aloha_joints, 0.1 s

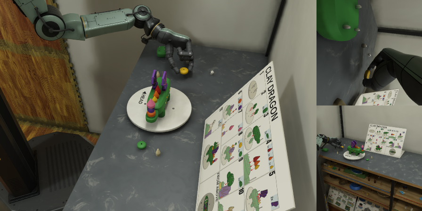R joints -3 12 77 -60 -59 6, 648 -171 43, -8 -83 -54, 100 -9 0, 17, tips 20 31 149, 20 80 150, 8 53 83, -13 48 74. Torso joints 704. Base. Camera 251 -992 715, 24 68 -69, 94 -34 -1
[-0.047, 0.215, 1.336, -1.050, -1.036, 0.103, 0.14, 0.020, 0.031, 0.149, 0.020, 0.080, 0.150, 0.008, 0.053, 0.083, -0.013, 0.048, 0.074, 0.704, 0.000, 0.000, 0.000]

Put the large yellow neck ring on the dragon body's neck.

[-0.042, 0.200, 1.485, -0.990, -1.111, -0.024, 0.01, 0.020, 0.036, 0.147, 0.021, 0.075, 0.149, 0.008, 0.053, 0.079, -0.013, 0.049, 0.071, 0.704, 0.000, 0.000, 0.000]
